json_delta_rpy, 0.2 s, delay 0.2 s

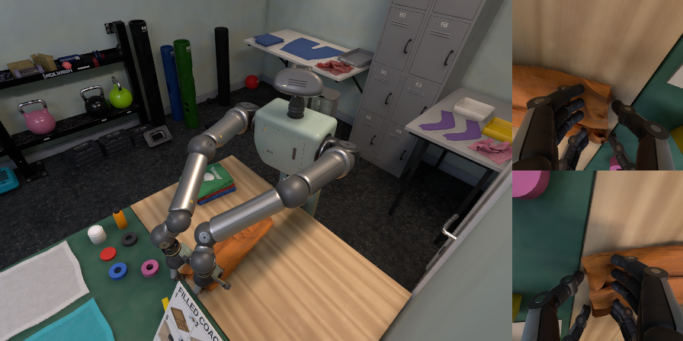R 663 -48 826, -17 12 -98, -98 -11 16, 40, tips 0 -30 145, 23 28 147, 0 28 147, -23 28 147. L 652 44 827, -15 -17 -97, 99 3 -16, 40, tips 0 30 145, 23 -28 147, 0 -28 146, -23 -28 146. Base. Camera 983 467 1824, -62 -43 -66, -60 80 3

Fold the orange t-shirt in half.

{"right": {"position": {"x": -0.2, "y": 0.1, "z": 2.0}}, "left": {"position": {"x": -0.4, "y": -0.1, "z": 2.4}}}
